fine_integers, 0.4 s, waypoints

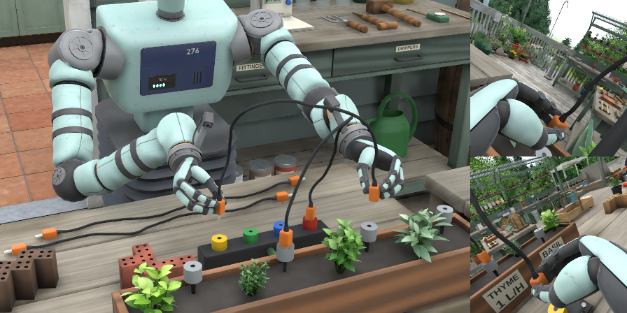R 677 -112 119, 81 47 -35, 51 -86 1, 11, tips 13 26 104, 20 49 105, 5 49 105. L 842 98 187, 73 -62 -31, -65 -76 0, 10, tips 12 -27 105, 21 -49 106, 5 -50 105. Camera 1627 -474 684, -84 35 -42, 38 92 1
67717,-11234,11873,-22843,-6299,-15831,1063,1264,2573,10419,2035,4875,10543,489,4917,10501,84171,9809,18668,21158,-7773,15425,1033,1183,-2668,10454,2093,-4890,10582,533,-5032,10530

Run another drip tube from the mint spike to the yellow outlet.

68340,-11306,11673,-22845,-6251,-15858,0,1472,4090,9917,1888,4006,10257,467,4210,10214,84758,9098,18668,21163,-7728,15505,0,1482,-4268,9954,1793,-3890,10282,533,-4332,10230
